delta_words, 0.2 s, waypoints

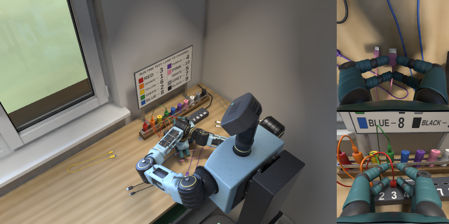R 35 1209 1142, -58 24 78, 80 -1 59, 14, tips 18 -15 131, 19 15 131, -19 16 131, -19 -16 131. L 53 1278 959, 0 100 -1, -36 0 93, 10, tips 19 13 108, 19 -14 109, -19 -7 109, -19 6 109. Base. Camera 1294, -1 70 71, 100 2 0

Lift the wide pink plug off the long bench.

R right 0 open 1t500500500i500500500m500500500r500501500 L up 2 ccw 2 close 10t500498500i500503498m500504497r500496497 B500500500
